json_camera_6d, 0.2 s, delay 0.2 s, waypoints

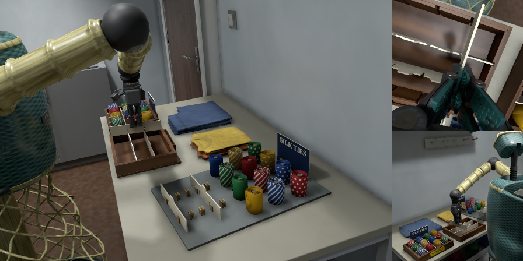R -247 -33 1393, 4 92 39, -29 -36 88, 2. Base. Camera 630, -9 -91 -41
{"arm": {"position": [-0.247, -0.033, 1.393], "rotation": [-0.955, 0.151, -0.254, -0.293, -0.365, 0.884], "gripper": 0.002}, "base": [0.000, 0.000, 0.000]}

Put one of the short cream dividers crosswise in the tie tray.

{"arm": {"position": [-0.247, -0.030, 1.395], "rotation": [-0.955, 0.151, -0.254, -0.293, -0.365, 0.884], "gripper": 0.000}, "base": [0.001, 0.000, 0.000]}
